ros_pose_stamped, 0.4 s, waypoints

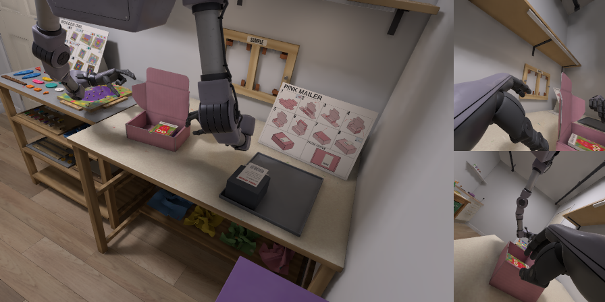R 216 -145 122, 4 67 -74, 5 74 67, 25, tips 15 27 124, 22 67 125, 5 68 125, -11 40 66, -27 38 60. L 363 259 160, -6 -92 -38, -72 30 -62, 94, tips 15 9 124, 25 -99 125, 5 -102 125, -11 -40 66, -27 -38 60. Base. Camera -660 -503 676, 80 19 -56, 30 -95 12
right_pose: {position: {x: 0.2161, y: -0.1455, z: 0.1222}, orientation: {x: 0.033, y: 0.933, z: 0.359, w: 0.012}}
right_gripper: {position: 0.0255}
right_thumb: {thumb_x: 0.0153, thumb_y: 0.0270, thumb_z: 0.1240}
right_index: {index_x: 0.0223, index_y: 0.0673, index_z: 0.1254}
right_middle: {middle_x: 0.0050, middle_y: 0.0676, middle_z: 0.1252}
right_ring: {ring_x: -0.0113, ring_y: 0.0403, ring_z: 0.0661}
right_little: {little_x: -0.0271, little_y: 0.0377, little_z: 0.0597}
left_pose: {position: {x: 0.3631, y: 0.2586, z: 0.1598}, orientation: {x: 0.312, y: -0.771, z: 0.501, w: 0.239}}
left_gripper: {position: 0.0942}
left_thumb: {thumb_x: 0.0154, thumb_y: 0.0086, thumb_z: 0.1237}
left_index: {index_x: 0.0253, index_y: -0.0987, index_z: 0.1254}
left_middle: {middle_x: 0.0050, middle_y: -0.1024, middle_z: 0.1252}
left_ring: {ring_x: -0.0113, ring_y: -0.0398, ring_z: 0.0665}
left_little: {little_x: -0.0270, little_y: -0.0375, little_z: 0.0601}
base: {forward: 0.0000, left: 0.0000, turn_left: 0.000}

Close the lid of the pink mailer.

right_pose: {position: {x: 0.2160, y: -0.1147, z: 0.0929}, orientation: {x: 0.036, y: 0.933, z: 0.359, w: 0.013}}
right_gripper: {position: 0.0256}
right_thumb: {thumb_x: 0.0154, thumb_y: 0.0267, thumb_z: 0.1240}
right_index: {index_x: 0.0219, index_y: 0.0673, index_z: 0.1255}
right_middle: {middle_x: 0.0050, middle_y: 0.0677, middle_z: 0.1253}
right_ring: {ring_x: -0.0113, ring_y: 0.0403, ring_z: 0.0666}
right_little: {little_x: -0.0271, little_y: 0.0377, little_z: 0.0602}
left_pose: {position: {x: 0.3691, y: 0.2236, z: 0.1600}, orientation: {x: 0.308, y: -0.772, z: 0.500, w: 0.242}}
left_gripper: {position: 0.0672}
left_thumb: {thumb_x: 0.0155, thumb_y: -0.0065, thumb_z: 0.1243}
left_index: {index_x: 0.0239, index_y: -0.0852, index_z: 0.1253}
left_middle: {middle_x: 0.0050, middle_y: -0.0875, middle_z: 0.1251}
left_ring: {ring_x: -0.0113, ring_y: -0.0397, ring_z: 0.0668}
left_little: {little_x: -0.0268, little_y: -0.0375, little_z: 0.0599}
